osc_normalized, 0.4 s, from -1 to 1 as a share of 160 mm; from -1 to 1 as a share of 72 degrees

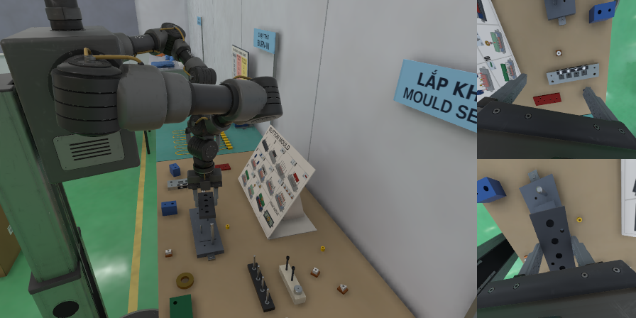R 341 15 131, 0 0 -100, 95 -31 0, 54. L 430 274 210, -1 0 -100, -81 59 0, 110. Base. Camera 81 -771 728, 39 80 -46, 90 -44 0

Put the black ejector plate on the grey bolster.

[-0.033, 0.058, -0.277, -0.003, 0.000, 0.059, 0.25, 0.043, 0.300, -0.350, -0.003, 0.000, 0.116, -1.00, 0.000, 0.000, 0.000]
